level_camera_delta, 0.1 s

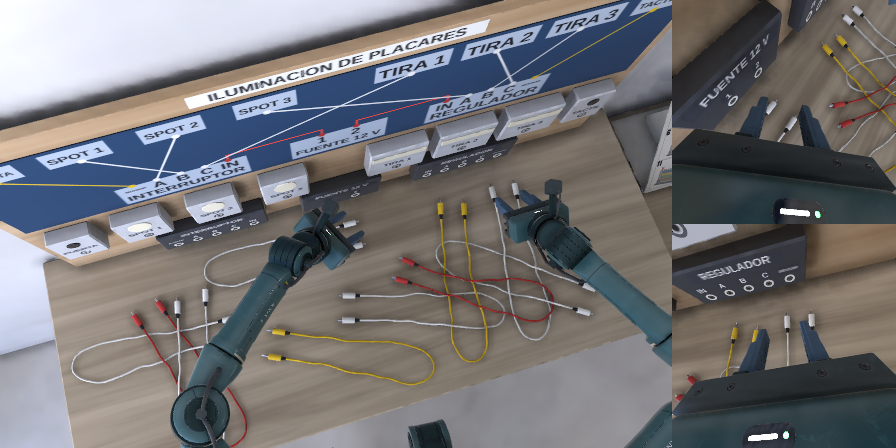R 365 1171 381, -21 73 66, 95 0 30, 44. L 32 1182 328, 51 72 46, 67 0 -74, 44. Base. Camera 1269, 0 96 27, 100 0 0

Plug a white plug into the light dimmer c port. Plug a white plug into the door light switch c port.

R498518520503512501500 L497512512502494498500
